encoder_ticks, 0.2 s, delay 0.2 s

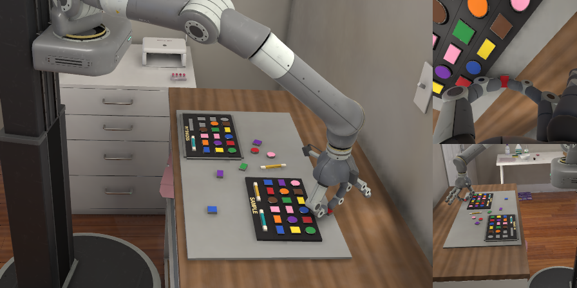R joints 29 80 28 51 -49 63 -67, 759 -203 18, 4 4 -100, 70 71 5, 10, tips 0 -19 159, 30 125 156, 0 15 161, -30 124 157. Torso joints 927. Base. Camera 517 -1406 899, -4 86 -52, 99 10 8
2381,2957,2370,2624,1496,2769,1281,10,0,-19,159,30,125,156,0,15,161,-30,124,157,927,0,0,2048

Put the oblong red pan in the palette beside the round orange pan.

2382,2948,2370,2631,1497,2771,1281,0,0,-16,156,30,116,164,0,11,158,-30,114,165,927,0,0,2048
